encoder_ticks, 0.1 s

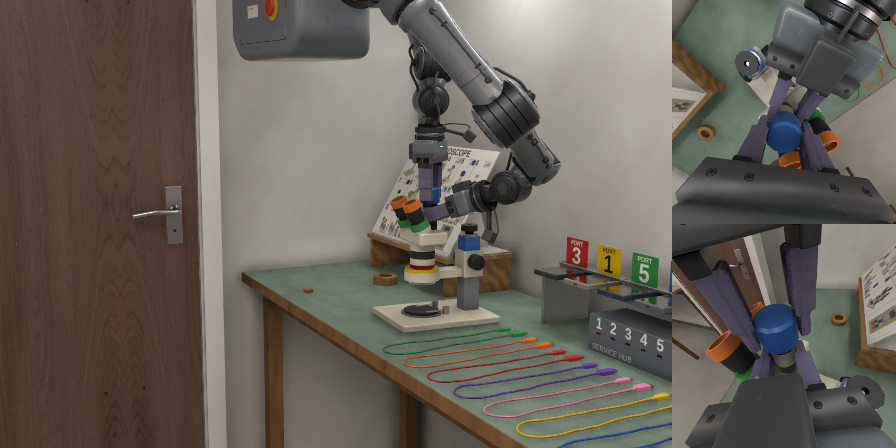R joints 27 33 -58 81 -65 23 0, 312 -24 244, -35 86 -38, 93 38 1, 32. L joints 96 -5 -128 109 -52 -6 -37, 310 -18 291, 1 0 -100, -83 -55 -1, 43. Torso joints 698. Base. Camera -783 -1559 528, 48 86 -16, 88 -48 0
2354,2425,1386,2970,1307,2306,2047,32,3139,1992,592,3283,1459,1974,1629,43,698,0,0,2048

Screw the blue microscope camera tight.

2355,2422,1384,2963,1307,2307,2045,0,3138,1990,590,3281,1463,1979,1350,33,700,0,0,2048
